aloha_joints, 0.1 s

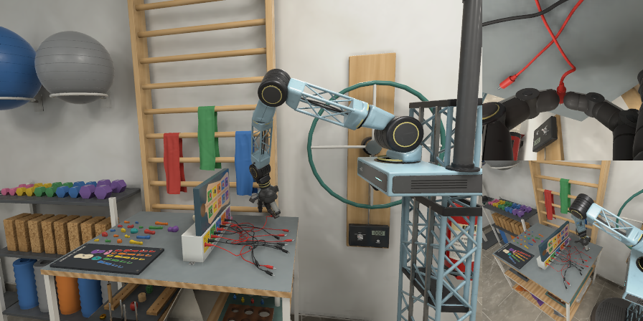R joints -3 63 -37 109 -143 -27 -169, 539 -339 866, -22 -24 -95, 45 -89 12, 4, tips 0 -16 158, 30 103 173, 0 11 160, -30 104 172. Torso joints 664. Camera 542 1211 1394, 10 -98 -15, -99 -10 -4
[-0.046, 1.107, -0.649, 1.897, -2.503, -0.469, -2.948, 0.03, 0.000, -0.016, 0.158, 0.030, 0.103, 0.173, 0.000, 0.011, 0.160, -0.030, 0.104, 0.172, 0.664]

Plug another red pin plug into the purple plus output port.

[-0.023, 1.153, -0.616, 1.921, -2.448, -0.425, -2.938, 0.00, 0.000, -0.008, 0.153, 0.030, 0.100, 0.174, 0.000, -0.002, 0.152, -0.030, 0.097, 0.175, 0.665]
